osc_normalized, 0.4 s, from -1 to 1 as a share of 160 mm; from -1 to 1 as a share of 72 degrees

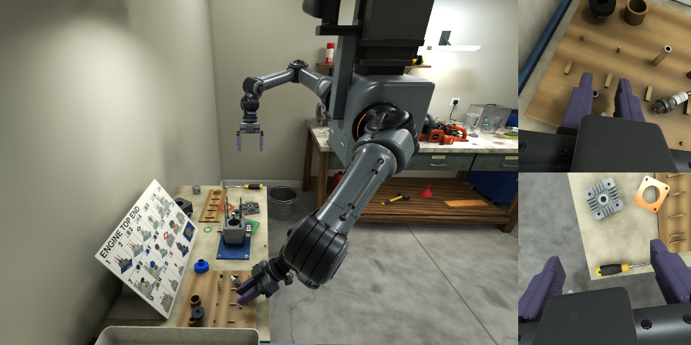R 398 -325 301, 0 26 -96, 100 0 0, 94. L 407 292 56, 76 17 -63, 19 -98 -4, 27. Base. Camera 354 830 772, 0 -89 -46, -100 0 0

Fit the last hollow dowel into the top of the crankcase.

[0.000, 0.000, 0.000, 0.000, 0.000, 0.000, -1.00, -0.006, 0.036, -0.012, -0.015, -0.033, 0.034, 0.44, 0.000, 0.000, 0.000]
